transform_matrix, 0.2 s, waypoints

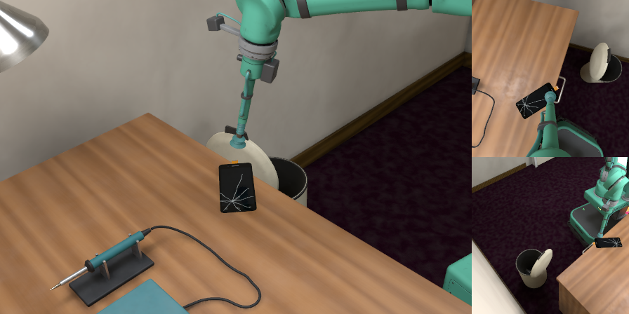R 525 450 803, 14 16 -98, 63 -77 -4, 40. Camera -302 890 1435, 72 -38 -58, -50 -86 -6
matrix: 0.760 0.635 0.142 0.525 0.615 -0.772 0.162 0.450 0.213 -0.035 -0.976 0.803; gripper: 0.040

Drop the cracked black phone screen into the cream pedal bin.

matrix: 0.756 0.644 0.118 0.495 0.629 -0.764 0.142 0.471 0.181 -0.033 -0.983 0.800
